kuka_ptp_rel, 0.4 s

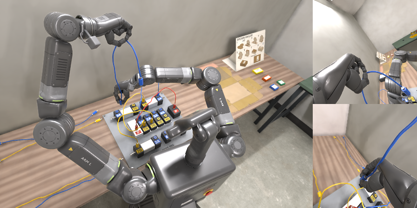R joints 116 9 -88 88 94 -60 48, 445 152 1135, -12 19 -98, 76 65 3, 7, tips 15 33 124, 24 52 125, 5 57 125, -10 41 57, -22 41 51. L joints 137 38 -70 63 137 -77 -14, 411 123 1494, 18 -54 -82, -31 76 -57, 0, tips 18 -39 107, 20 -52 109, 7 -45 63, -10 -43 56, -22 -42 51. Torso joints 275. Base. Camera -171 291 1863, 56 -32 -76, -39 -92 10

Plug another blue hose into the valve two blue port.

R: PTP_REL {A1 -2.69, A2 13.70, A3 0.56, A4 6.90, A5 1.13, A6 0.33, A7 -9.91}
R: GRIP(0.0)
L: PTP_REL {A1 2.82, A2 -7.35, A3 -5.61, A4 0.20, A5 -6.87, A6 3.09, A7 9.22}
